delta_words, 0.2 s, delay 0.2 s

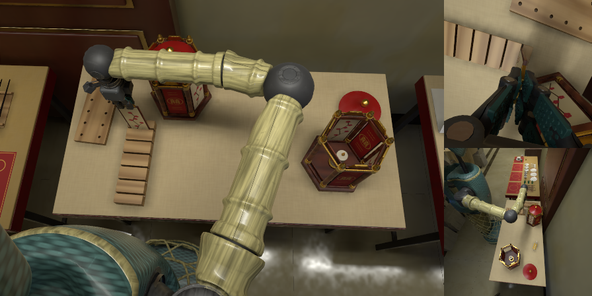R -323 1003 519, 0 100 0, 9 0 100, 4. Base. Camera 1252, -1 94 34, 100 1 0

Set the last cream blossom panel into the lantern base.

R up 18 near 1 tipaway 0 close 4
